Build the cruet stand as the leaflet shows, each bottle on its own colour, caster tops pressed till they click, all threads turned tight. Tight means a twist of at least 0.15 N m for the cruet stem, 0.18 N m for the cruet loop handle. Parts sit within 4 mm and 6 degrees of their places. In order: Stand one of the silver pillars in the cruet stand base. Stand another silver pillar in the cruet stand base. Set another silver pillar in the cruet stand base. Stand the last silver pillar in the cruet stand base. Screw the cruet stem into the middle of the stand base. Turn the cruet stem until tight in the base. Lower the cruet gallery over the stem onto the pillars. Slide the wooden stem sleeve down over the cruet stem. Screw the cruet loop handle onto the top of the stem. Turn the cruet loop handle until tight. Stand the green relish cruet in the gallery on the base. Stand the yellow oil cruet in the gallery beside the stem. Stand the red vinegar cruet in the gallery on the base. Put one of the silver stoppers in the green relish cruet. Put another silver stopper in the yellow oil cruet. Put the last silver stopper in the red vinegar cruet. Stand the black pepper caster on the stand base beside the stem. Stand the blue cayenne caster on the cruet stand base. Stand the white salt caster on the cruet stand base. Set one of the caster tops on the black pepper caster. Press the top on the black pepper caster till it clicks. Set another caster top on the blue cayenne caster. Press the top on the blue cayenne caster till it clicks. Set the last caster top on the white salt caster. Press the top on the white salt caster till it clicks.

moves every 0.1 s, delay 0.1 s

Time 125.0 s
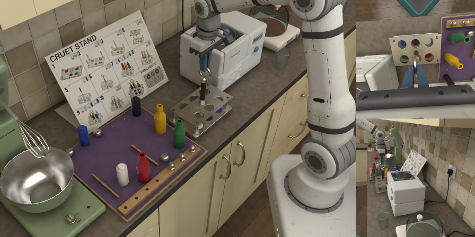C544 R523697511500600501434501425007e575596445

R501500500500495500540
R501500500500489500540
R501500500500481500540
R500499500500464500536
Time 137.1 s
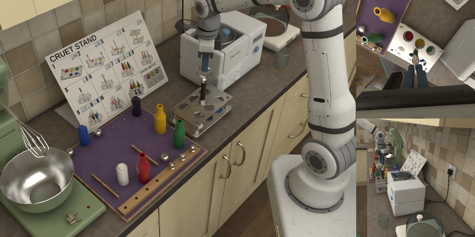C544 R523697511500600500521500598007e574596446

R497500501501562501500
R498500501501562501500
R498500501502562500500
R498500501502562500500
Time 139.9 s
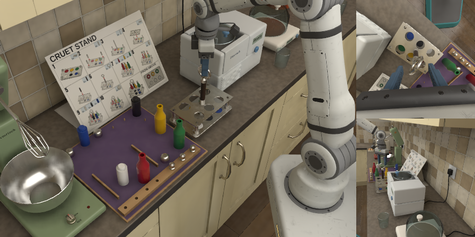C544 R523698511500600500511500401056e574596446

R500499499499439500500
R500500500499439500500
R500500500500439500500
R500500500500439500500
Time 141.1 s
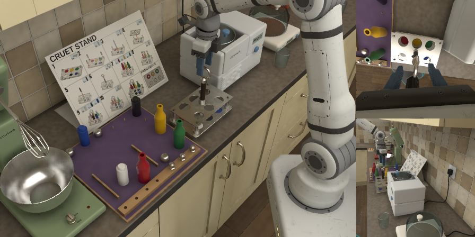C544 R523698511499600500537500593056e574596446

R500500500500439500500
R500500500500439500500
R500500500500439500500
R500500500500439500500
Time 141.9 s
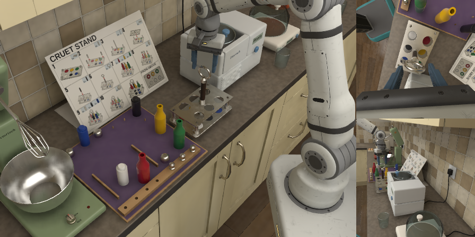C544 R523698511500600499402500519056e574596446

R500500499500443500500
R501500499500464500500
R500500500500486500500
hold
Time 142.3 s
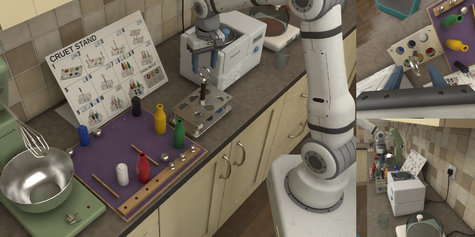C544 R523698511500600500410500456056e574596446

hold
R500500500500501500460
R501500500500502500460
R501500500500504500460
R500499500500505500460
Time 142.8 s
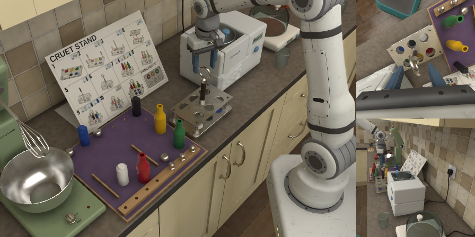C544 R523698511500600500410500456049e574596446

R500499500500508500460
R500500500500514500500
R500500500500531500500
R499500500500549500500
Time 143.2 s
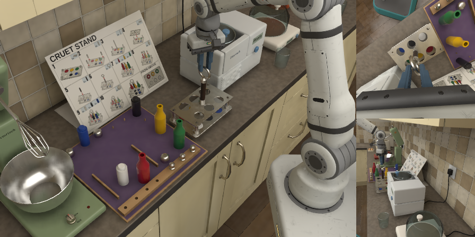C544 R523697511500600500405500468013e574596446

R498500500500559500500
R498500500501562500500
R498500500501562500500
R498500500501562500500
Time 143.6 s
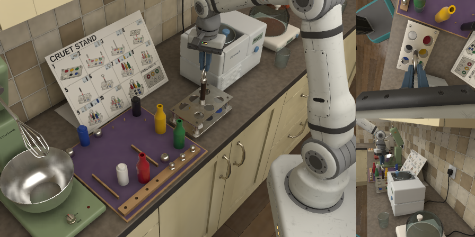C544 R523698511500600499410500543007e574596446

R498500500501562500500
R498500500501562500500
R498500500501562500500
R497500500501562500500
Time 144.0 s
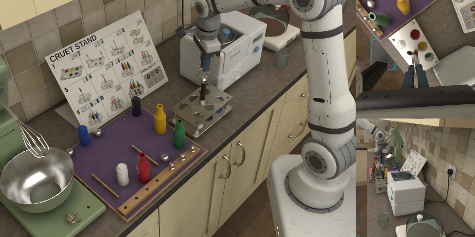C544 R523698511500600500477500597007e574596446

R497500501501562500500
R498500501501562500500
R498500501501562500500
R498500501501562501500
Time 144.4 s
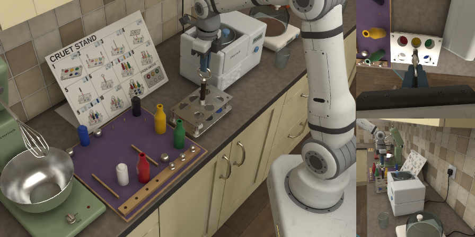C544 R523698511500600500561500579007e574596446

R498500501501562501500
R498500501501562500500
R498500501501562500500
R498500501502562500500
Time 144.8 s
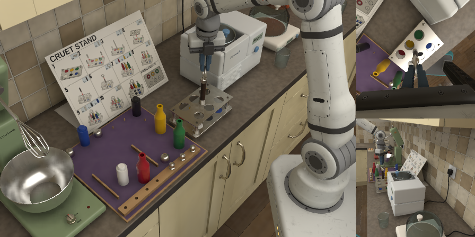C544 R523698511500600500600500503007e574596446

R498500501502562500500
R499500501502561500500
R499500501501561500500
R499500501501562500500
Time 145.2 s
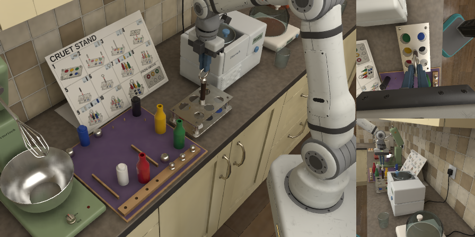C544 R523698511501600500566499425007e574596446

R499500501501562500500
R499500501501562500500
R499500500501561500500
R499500500501557500500
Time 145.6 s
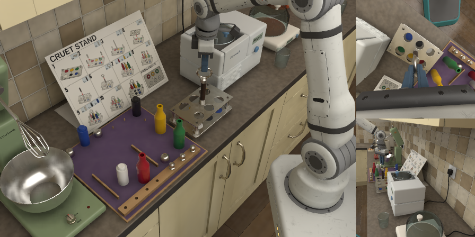C544 R523698511500600499483499402007e574596446

R499500500501537500500
R499500500500515500500
hold
hold
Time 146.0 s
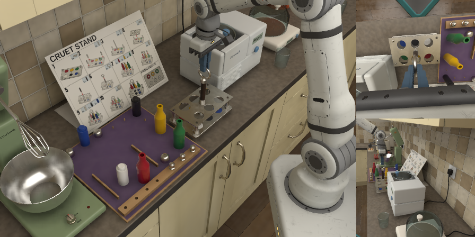C544 R523698511500600499434500425007e574596446

R499500500500498500540
R499500500500495500540
R499500500500489500540
R500500500500481500537
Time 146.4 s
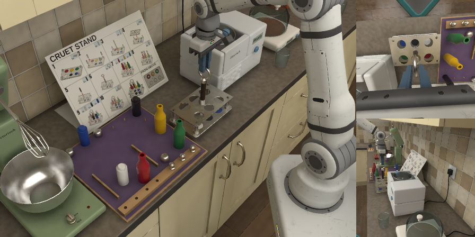C544 R523698511500600499436500423019e574596446

R500500500500464500500
R500500500500448500500
R500500500499441500500
R500500500499439500500
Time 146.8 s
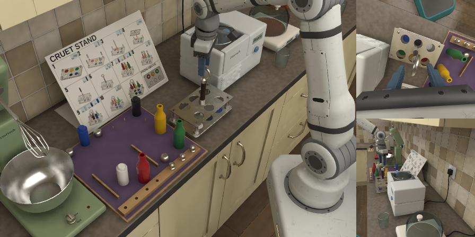C544 R523698511500600500479500402055e574596446

R500500500500439500500
R500500500500439500500
R501499500499439500500
R500499500499439500500
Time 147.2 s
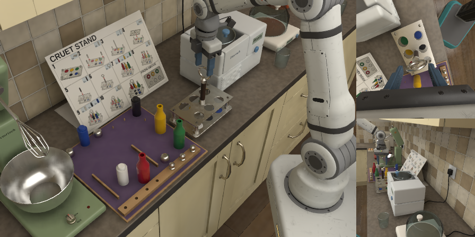C544 R523698511500600500562500421056e574596446

R500500500500439500500
R500500500500439500500
R500500500500439500500
R500500500499439500500
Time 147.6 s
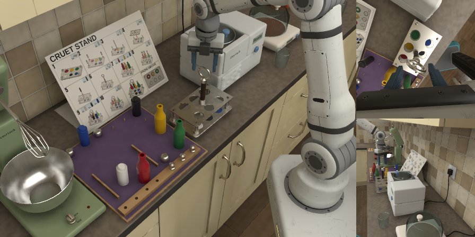C544 R523698511500600501600500498056e574596446

R500500500499439500500
R500499500500439500500
R500500500500439500500
R500500500500439500500
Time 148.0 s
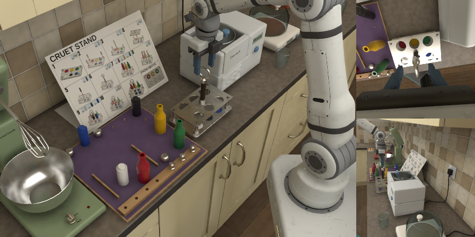C544 R523698511499600500565500576056e574596446

R500500500500439500500
R500499500500439500500
R500499500499439500500
R500500500499439499500
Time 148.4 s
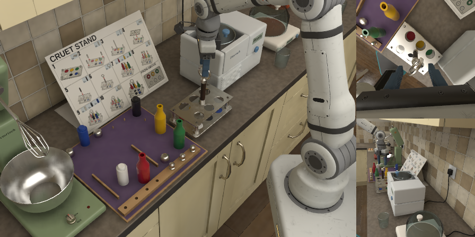C544 R523698511499600500483500599056e574596446

R500501500500439500500
R500500500500439500500
R501499500500439500500
R500500500499439500500
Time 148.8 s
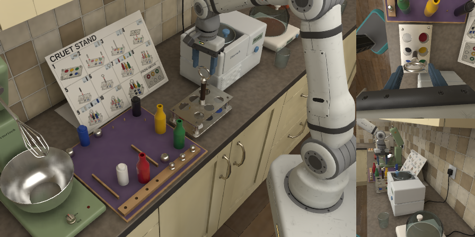C544 R523698511500600500413500550056e574596446

R500500500499439500500
R500500500500443500500
R500500500500464500500
R500500499500486500500
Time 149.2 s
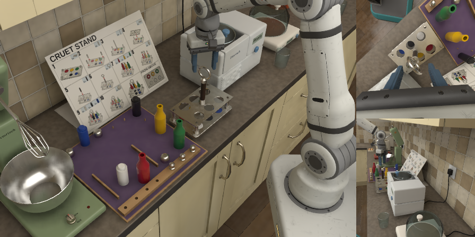C544 R523698511500600500406500467056e574596446

hold
hold
R500500500500501500460
R500500500500502500460
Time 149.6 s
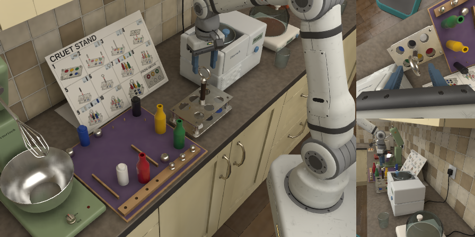C544 R523698511500600500411500455056e574596446

R500500500500504500460
R500499500500505500460
R500499500500508500461
R500500500500513500500
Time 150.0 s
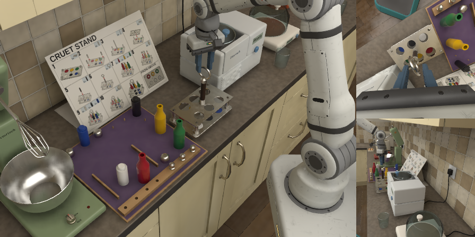C544 R523698511500600500408500461025e574596446

R500500500500529500500
R499500500500545500500
R498500500501554500500
R498500500501556500500
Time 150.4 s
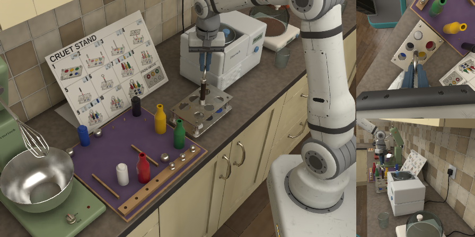C544 R523698511500600499400500507007e574596446

R498500500501556501500
R498500500501556501500
R498500500501556500500
R498500500501556500500
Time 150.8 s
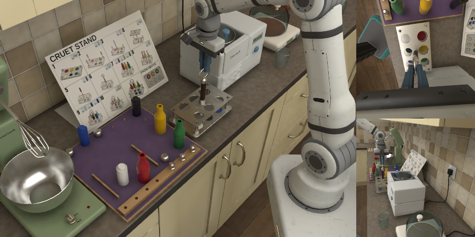C544 R523698511500600500436500577007e574596446

R498500500501556500500
R498500501501556500500
R498500501501556500500
R498500501501556500500
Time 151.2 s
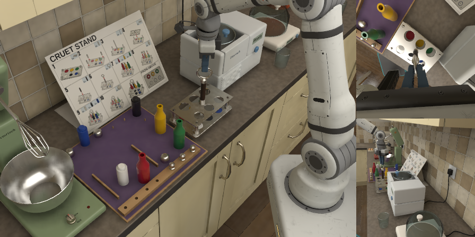C544 R523698511500600500510500599007e574596446

R498500501501556501500
R498500501501556501500
R498500501501556501500
R498500501501556501500
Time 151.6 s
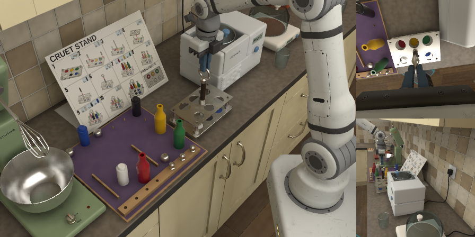C544 R523698511500600500579500562007e574596446

R498500501501557500500
R498500501501555500500
R498500501501546500500
R498500501501536501500
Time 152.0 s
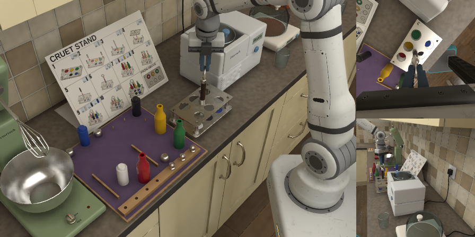C544 R523698511501600500599499489007e574596446

R498500501501531501500
R498500501501529501500
R498500501501523500500
R498500501501515500500
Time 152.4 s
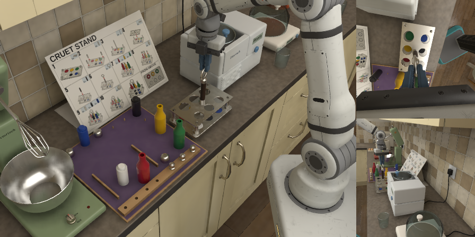C544 R523698511501600500586499449007e574596446

R498500501501511500500
R498500501501511500500
R498500501501511500500
R498500501501510500500
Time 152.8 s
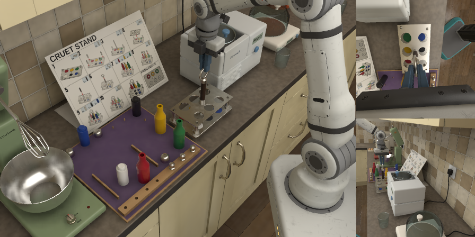C544 R523698511501600499577499436007e574596446

R498500501501507501500
hold
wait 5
R499500500500500500500
hold
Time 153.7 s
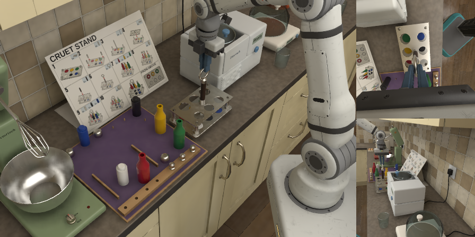C544 R523698511501600500573499431007e574596446

hold
hold
R500500500500500500500
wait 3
R500500500500500500528
hold
hold
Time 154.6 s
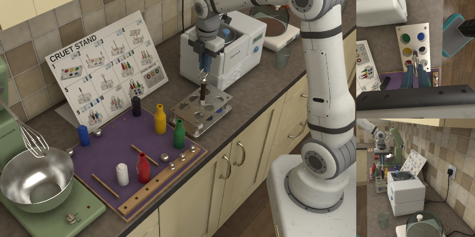C544 R523698511501600500573499432014e574596446

hold
hold
hold
R499497499
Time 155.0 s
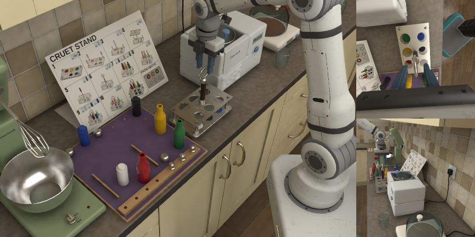C544 R523698511501600500573499432035e574596446

R497488497
R494483492501497500500
R488495480501488500500
R483511468500479500500
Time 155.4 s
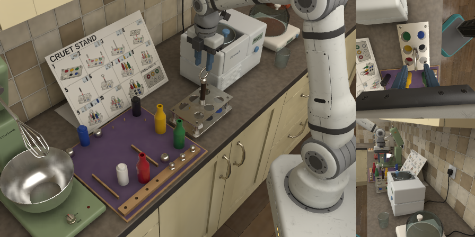C544 R521693509500600501575500434035e575595444

R481519465499474500500
R483519468499472500500
R485518471499472500500
R485518472500472500500
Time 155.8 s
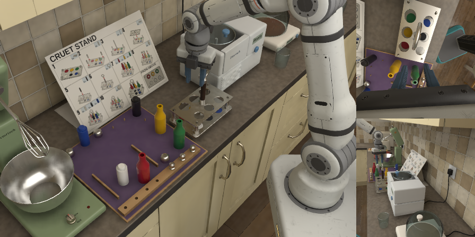C544 R514701495501600500594499467035e573595440

R485518472500472500500
R485518471499473500500
R484519470499474501500
R484521470499476501500
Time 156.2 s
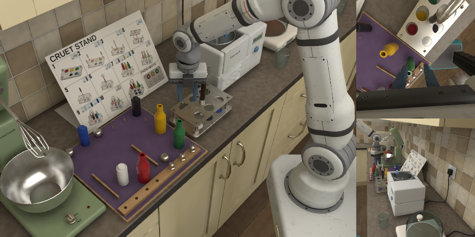C544 R508709483501600500600499506035e569595438

R487521475500481500500
R491519482500488500500
R495511491499494500500
hold
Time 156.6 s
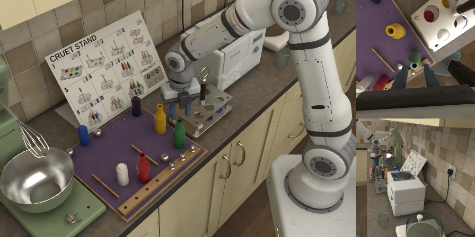C544 R503717473501600501595499530035e563597436

hold
R501501500
R500506500
R500512500500501501500
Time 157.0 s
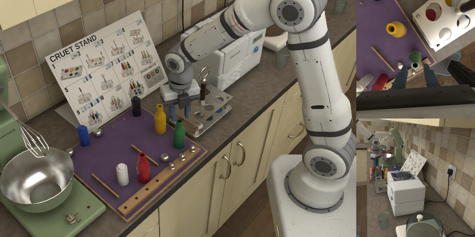C544 R503718473500600500595500531035e563597437

R500516500
R500516500
R500513500
R500510500
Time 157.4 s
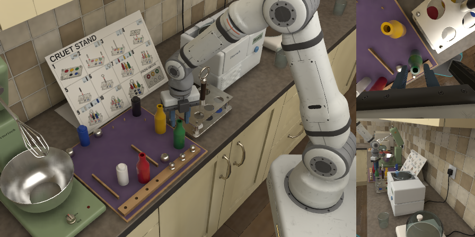C544 R503724473500600500595500530035e560599438

R500506500
R500502500
hold
hold
hold
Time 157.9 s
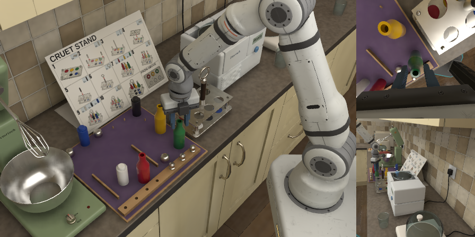C544 R503726473500600500595500530035e558600439

R500500500500500500479
hold
hold
hold
hold
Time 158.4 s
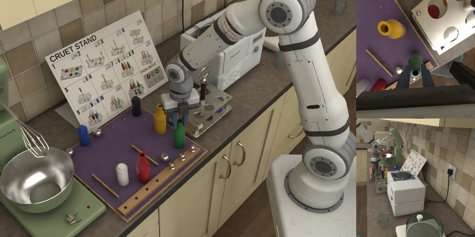C544 R503726473500600500595500530020e558600439

hold
R500498500
R500488502500499500493
R500476506500499500504
R502466518500497500500
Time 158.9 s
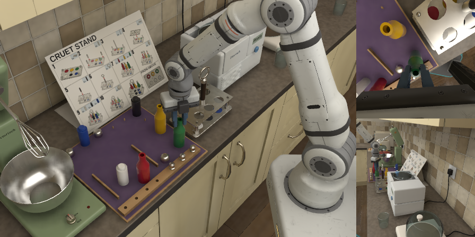C544 R503723474500600500595500531020e559599439

R503462531500495500500
R504466546500493500500
R506474555500492500500
R509483563500490500500
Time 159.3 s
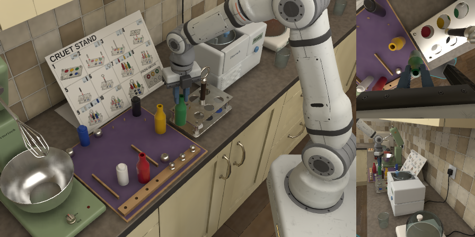C544 R504709488500600500592501538020e565597440

R512489566500489500500
R519493562501489500500
R527495554501490500500
R538497542501491500500
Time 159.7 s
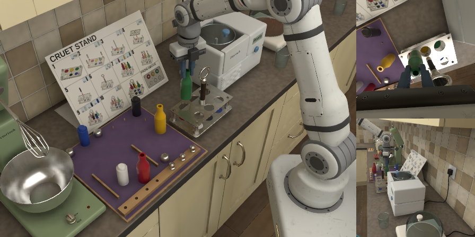C544 R510704514500600499585501552020e565601452

R543501531500492500500
R535510520500494500500
R520515512
R508512506
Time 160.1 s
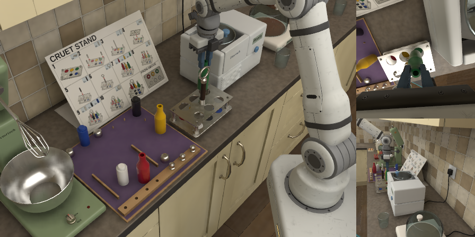C544 R525707527499600499580501560020e570602458

hold
R501500500500499500500
hold
hold
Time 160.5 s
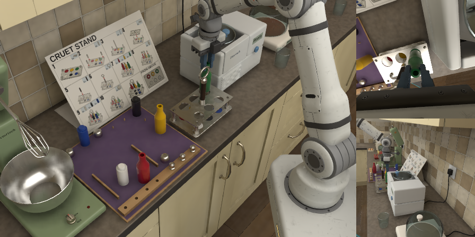C544 R526709528499600500579501561020e570603460

R499507499501500499500
R500515499
R500522499
R500523500
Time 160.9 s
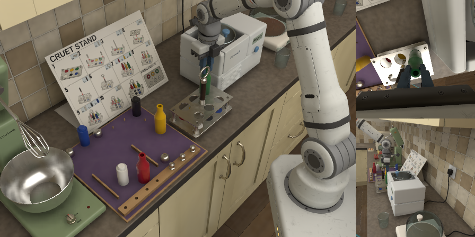C544 R526713527500600500579500561020e569604461

R500522500
R500520500
R500515500
R500509500
